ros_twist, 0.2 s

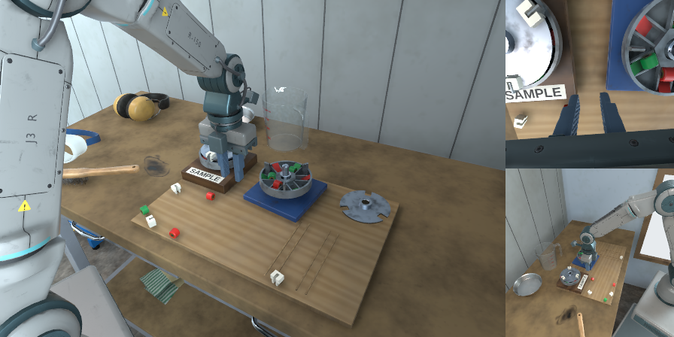R 485 185 935, 0 0 -100, 35 -94 0, 26. Camera 157 -335 1371, 49 66 -57, 78 -63 -6

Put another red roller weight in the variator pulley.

twist: {linear: {x: -0.149, y: 0.083, z: -0.076}, angular: {x: -0.01, y: 0.00, z: 0.16}}
gripper: {position: 0.026}
